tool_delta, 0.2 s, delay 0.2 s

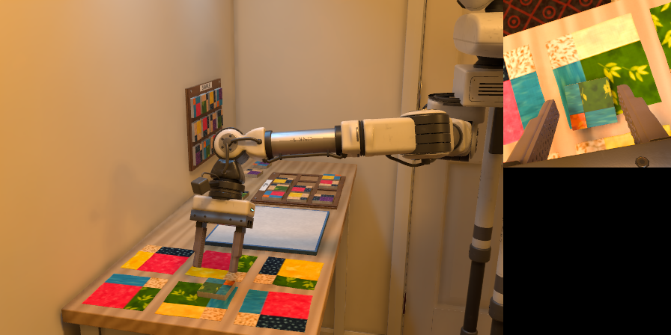R -73 424 876, -15 90 -42, -95 -1 31, 61. Base. Camera 1283, 0 26 96, 100 1 0

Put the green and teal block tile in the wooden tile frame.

R485499529500500500512 B500500500
